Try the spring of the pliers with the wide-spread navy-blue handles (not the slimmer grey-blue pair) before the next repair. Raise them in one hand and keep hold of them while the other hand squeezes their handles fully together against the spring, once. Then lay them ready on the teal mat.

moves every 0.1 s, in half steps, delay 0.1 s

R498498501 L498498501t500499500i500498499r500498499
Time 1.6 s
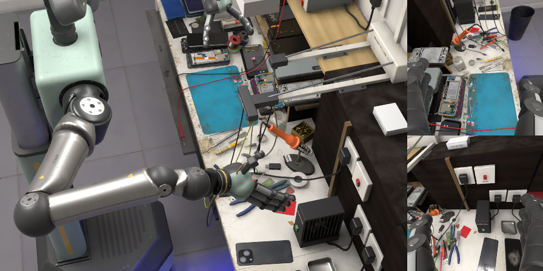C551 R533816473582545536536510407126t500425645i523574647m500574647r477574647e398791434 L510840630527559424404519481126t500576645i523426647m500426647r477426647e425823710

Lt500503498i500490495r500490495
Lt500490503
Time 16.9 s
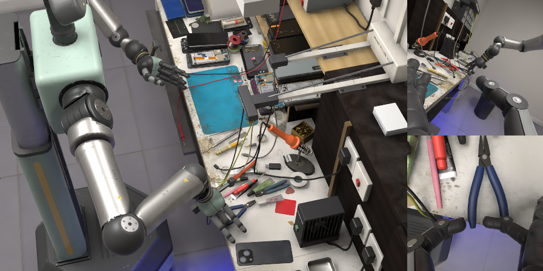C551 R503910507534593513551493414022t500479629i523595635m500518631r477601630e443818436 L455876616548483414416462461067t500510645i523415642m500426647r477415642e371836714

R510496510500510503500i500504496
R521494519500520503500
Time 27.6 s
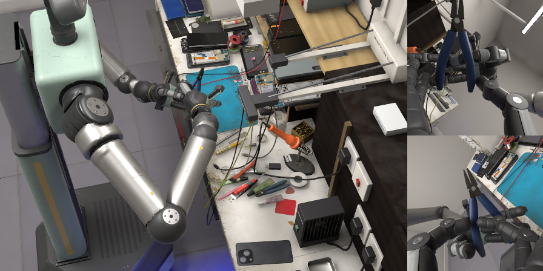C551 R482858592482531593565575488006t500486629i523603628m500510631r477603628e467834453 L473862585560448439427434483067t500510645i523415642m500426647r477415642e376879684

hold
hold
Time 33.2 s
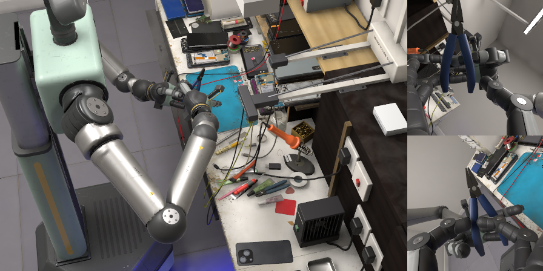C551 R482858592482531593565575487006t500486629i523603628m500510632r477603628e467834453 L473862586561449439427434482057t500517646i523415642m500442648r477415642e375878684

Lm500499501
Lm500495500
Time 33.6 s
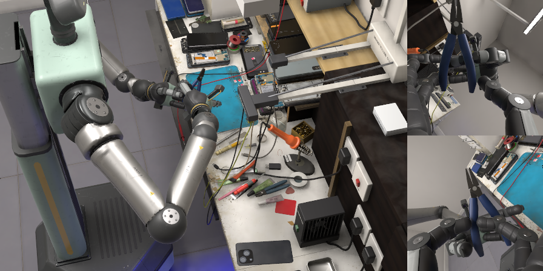C551 R481858592482531593565575487006t500486630i523603628m500510631r477603628e467834453 L473862586561449439427434482058t500513646i523415642m500438649r477415642e375878684

Lm500488496
Lm500494498
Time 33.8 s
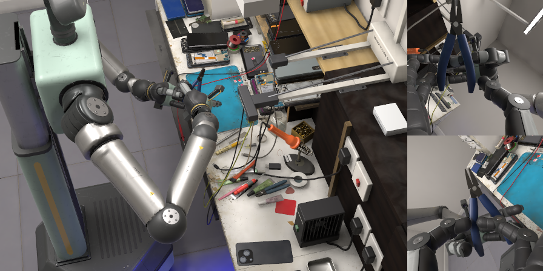C551 R482858592482531593565575487006t500486630i523603628m500510631r477603628e467834453 L473862586561449439427434482065t500513646i523415642m500430648r477415642e375878684

L497500502m500499500
R502494499 L489504508m500502501
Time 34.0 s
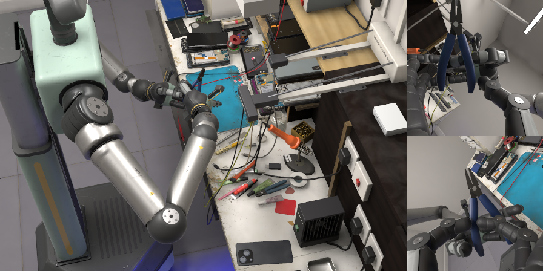C551 R482858592482531593565575487006t500486630i523603628m500510631r477603628e467834453 L473862586561449439427434482071t500513646i523415642m500424646r477415642e375878684

R507490500 L479510515
R510490503496502498500 L469518525
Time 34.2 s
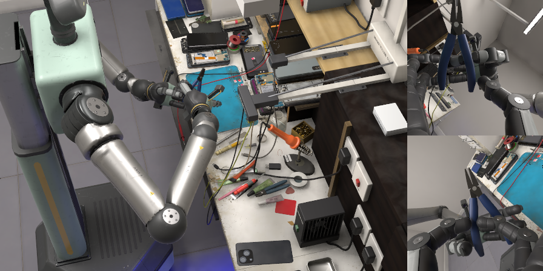C551 R482858591482531593565575488006t500486630i523603628m500510631r477603628e467834453 L472863587561449439427434482070t500513646i523415642m500425646r477415642e374878685

R506494508489506495500 L461524535
R503500515479510495500 L454526550t500500499
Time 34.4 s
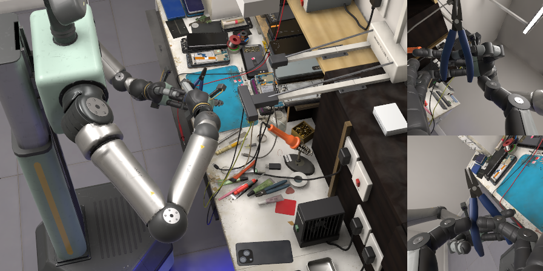C551 R483857592483532593565574486006t500486630i523603628m500510631r477603628e467834454 L469865589561450439427434482069t500513646i523415642m500426647r477415642e371876687

R503508522473512493500 L451522559
R503512525469514490500 L454514567
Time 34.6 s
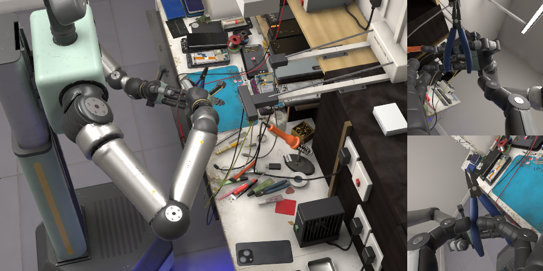C551 R484857593486539591566572479006t500486630i523603628m500510631r477603628e470833455 L464868594561450439427434482069t500513645i523415642m500426647r477415642e367872690

R501514526466516490500 L457504575e476444542
R501514526465516488500 L457500577
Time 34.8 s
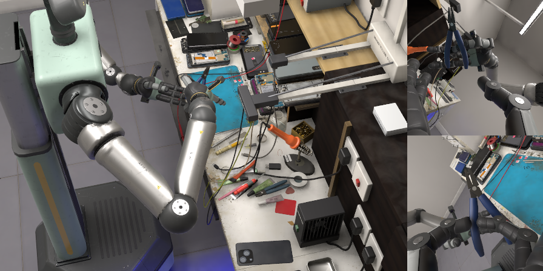C551 R485860596494552585567565464006t500486630i523603628m500510631r477603628e479831464 L458869604561450439428433482069t500513645i523415642m500426647r477415642e362863697

R501514526467516489500 L459498573
R502512523470516489500 L462498564e449458507
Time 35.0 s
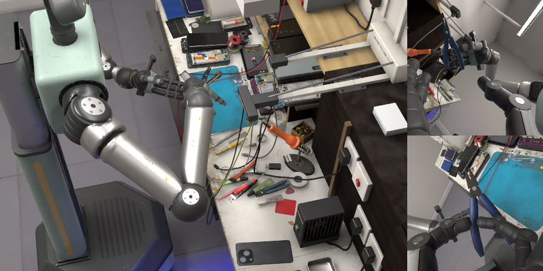C551 R485861598499560580567559455006t500486630i523603628m500510631r477603628e482830468 L455870610561450439428433482069t500513645i523415642m500426647r477415642e361859699

R502510520471514491500 L466498559e421474478
R501512522471514491500 L470498551e418484465
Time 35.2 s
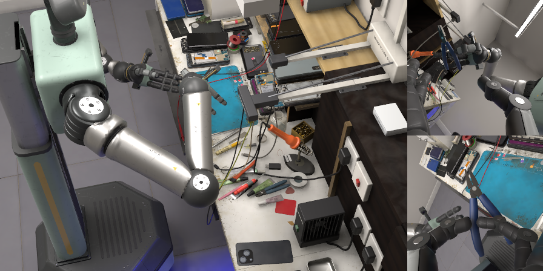C551 R486863601506569572566552445006t500486630i523603628m500510631r477603628e489827477 L451869618561450439428434482069t500513645i523415642m500426647r477415642e357854701

R500514524469514490500e549428610 L476498542e437490466
R505522528466516490500e542404617 L484500533e453496472
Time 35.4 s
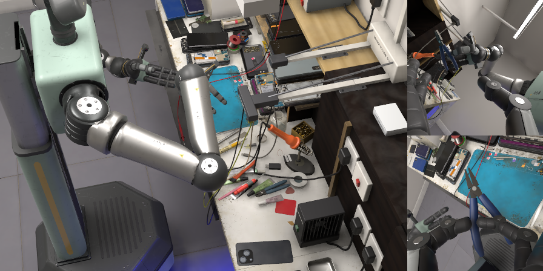C551 R486864603512576564564544437006t500486630i523603628m500510631r477603628e494823487 L448869623561450439427434482069t500513645i523415642m500426647r477415642e348851698

R508534529466516490500e528402625 L489500525e467500477
R512554531466516490500e513414628 L491498521e474500481
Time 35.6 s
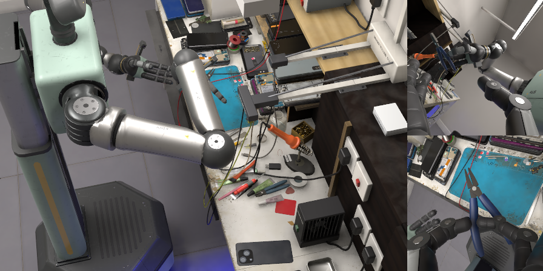C551 R487867606518582554562533429006t500486630i523603628m500510631r477603628e499813500 L446869627561450439428434482069t500513645i523415642m500426647r477415642e342850695

R519574530467516489500e499426633 L491498519e480500482
R524588530467516489500e485440638 L492498516e480500482
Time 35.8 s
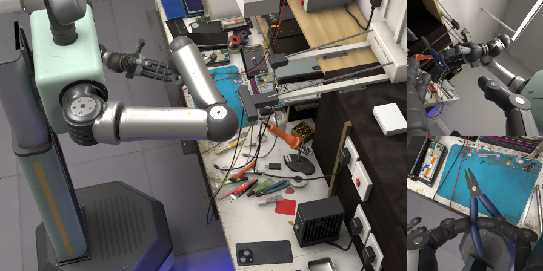C551 R488873609524588542558522422006t500486630i523603628m500510631r477603628e501804513 L445869630561449439427434482069t500513645i523415642m500426647r477415642e339850693

R524596530466516490500e473458645 L492498516e480500482
R524590530471514491500e470494630 L491498519e481500484
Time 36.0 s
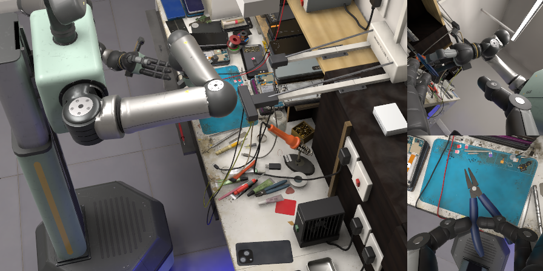C551 R492883613529591529554509416006t500486630i523603628m500510631r477603628e499797528 L444869632561449439427434482069t500513645i523415642m500426647r477415642e337850691

R524578530478510493500 L491498519e484500484
R521564527488506496500 L492500516e484500484
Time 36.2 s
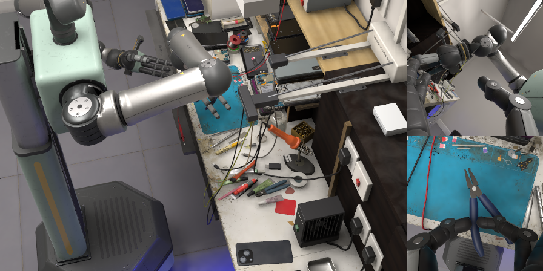C551 R495893616534593517550498413006t500486630i523603628m500510631r477603628e496796543 L444869634561449439427434482069t500513645i523415642m500426647r477415642e335850689

R519552523 L490498517e484500484
R514540517 L490498517e485500486
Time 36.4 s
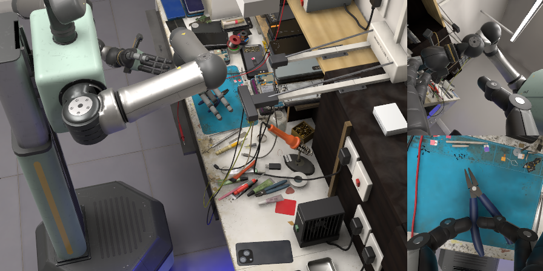C551 R497900619535593511547492412006t500486630i523603628m500510631r477603628e494800551 L443870636561449439427434482069t500513645i523415642m500426647r477415642e333850688

R507528510 L490498517e487502485
R503520505 L492498516e488502486
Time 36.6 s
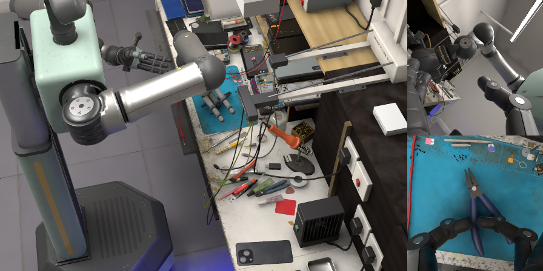C551 R499905621535593510547492412006t500486630i523603628m500510631r477603628e493803553 L442869638561449439427434482069t500513645i523415642m500426647r477415642e332850686

R500514500 L492498513e492502489
R499508498 L494498509
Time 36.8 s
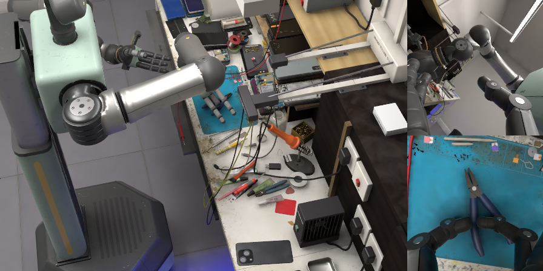C551 R500908622536593510547492412006t500486630i523603628m500510631r477603628e493805554 L441869640561449439427434482069t500513645i523415642m500426647r477415642e330850685

hold
hold
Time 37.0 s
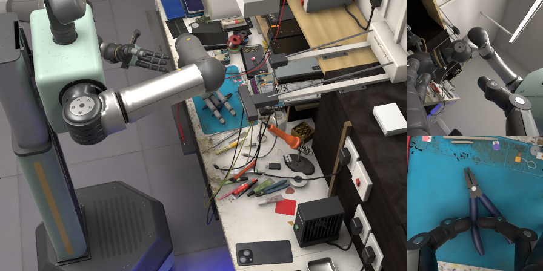C551 R500909622536593511547492412006t500486630i523603628m500510631r477603628e493806554 L440869642561449439427434482069t500513645i523415642m500426647r477415642e330849684

hold
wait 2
L501498494
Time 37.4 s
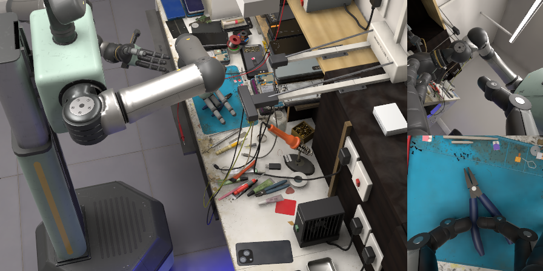C551 R500909622536593511547492412006t500486630i523603628m500510631r477603628e493806554 L440869642561449439427434482069t500513645i523415642m500426647r477415642e330850684

hold
hold
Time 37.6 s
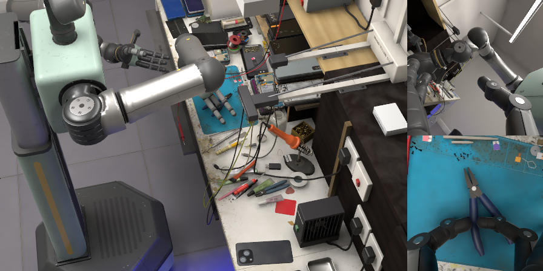C551 R500909622536593511547492412006t500486630i523603628m500510631r477603628e493806554 L441869641561449439427434482069t500513645i523415642m500426647r477415642e330850684

hold
Rt500505497m500493496
Rt500500499m500499500
Rt500499500m500501500
hold
Rt500498500m500502500
Rt500498500
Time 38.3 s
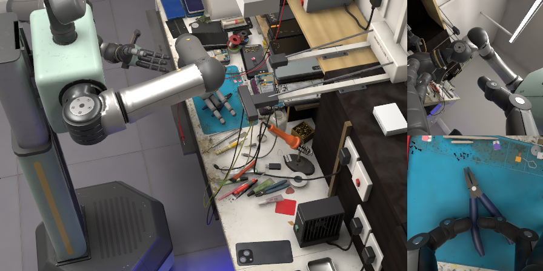C551 R500909622536593511547492412008t500485629i523603628m500511631r477603628e493806554 L441869641561449439427434482069t500513645i523415642m500426647r477415642e330850684

Rt500494500m500506500
Rt500494500m500507500
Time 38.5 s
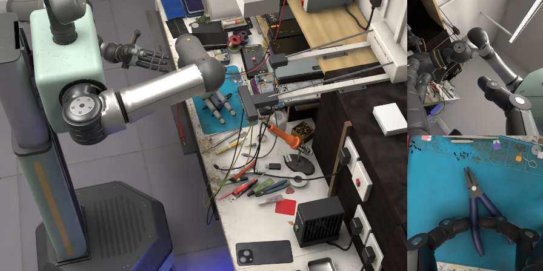C551 R500909622536593511547492412010t500484629i523603628m500512631r477603628e493806554 L441869641561449439427434482069t500513645i523415642m500426647r477415642e330850684

Rt500497500i500499501r500500501
L499500498
